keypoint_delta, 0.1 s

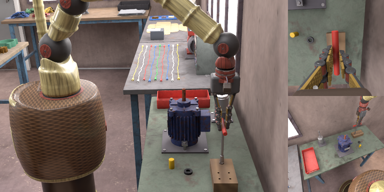R 243 591 1127, 0 100 1, 100 0 -8, 13. Base. Camera 796, -2 39 92, 100 5 0

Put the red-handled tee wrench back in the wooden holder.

R501502502512500497486500500 B500500500
